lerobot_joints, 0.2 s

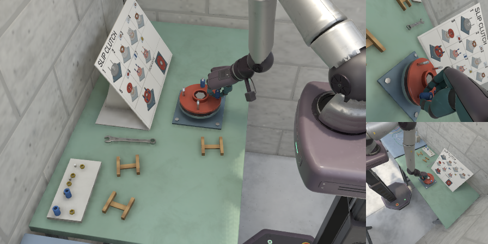R joints 47 65 -11 113 -41 -45 -22, 359 -329 946, 3 -38 -92, 99 13 -2, 4, tips 15 34 124, 15 61 126, 7 44 65, -10 42 57, -22 41 52. Torso joints 928. Base. Camera 308 679 1875, 11 -68 -73, -99 -16 0
{"j1.pos": 46.9, "j2.pos": 65.0, "j3.pos": -10.6, "j4.pos": 113.0, "j5.pos": -41.2, "j6.pos": -45.1, "j7.pos": -21.9, "grip.pos": 4, "thumb_x.pos": 14.6, "thumb_y.pos": 34.4, "thumb_z.pos": 123.6, "index_x.pos": 15.3, "index_y.pos": 61.4, "index_z.pos": 125.6, "middle_x.pos": 6.8, "middle_y.pos": 44.4, "middle_z.pos": 64.5, "ring_x.pos": -10.3, "ring_y.pos": 42.3, "ring_z.pos": 57.2, "little_x.pos": -21.7, "little_y.pos": 41.5, "little_z.pos": 52.0, "t1.pos": 927.6, "forward.pos": 0.0, "left.pos": 0.0, "turn_left.pos": 0.0}

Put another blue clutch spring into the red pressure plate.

{"j1.pos": 46.8, "j2.pos": 64.9, "j3.pos": -10.6, "j4.pos": 113.2, "j5.pos": -41.2, "j6.pos": -45.1, "j7.pos": -21.9, "grip.pos": 5, "thumb_x.pos": 13.6, "thumb_y.pos": 32.4, "thumb_z.pos": 123.6, "index_x.pos": 15.3, "index_y.pos": 63.5, "index_z.pos": 125.6, "middle_x.pos": 6.7, "middle_y.pos": 44.6, "middle_z.pos": 65.1, "ring_x.pos": -10.0, "ring_y.pos": 41.7, "ring_z.pos": 57.4, "little_x.pos": -21.3, "little_y.pos": 41.5, "little_z.pos": 51.9, "t1.pos": 927.6, "forward.pos": -0.2, "left.pos": -0.1, "turn_left.pos": 0.0}
